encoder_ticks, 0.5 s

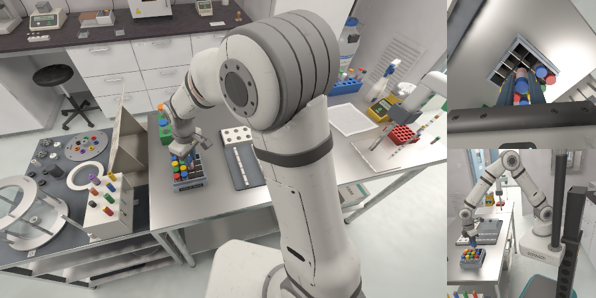R joints -50 26 110 0 44 -23, 380 376 121, 0 0 -100, -96 29 0, 21. Torso joints 554. Base. Head 13 51. Camera -2 167 700, 61 14 -78, 23 -97 0
1483,2347,3302,2045,2543,1783,21,554,0,0,2048,2196,2628

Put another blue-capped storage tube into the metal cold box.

1482,2394,3321,2040,2472,1788,16,554,0,0,2048,2196,2628
